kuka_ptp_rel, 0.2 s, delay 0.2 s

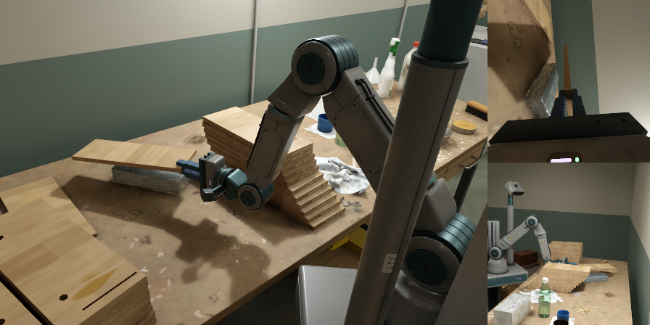R joints -50 42 4 124 -10 -72 91, 403 524 111, 46 89 -5, 3 4 100, 12. Torso joints 441. Camera -484 320 655, 86 4 -50, 7 -100 4

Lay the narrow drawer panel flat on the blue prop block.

PTP_REL {A1 0.28, A2 2.36, A3 0.16, A4 -0.33, A5 0.32, A6 -1.85, A7 -0.41}
GRIP(0.0)
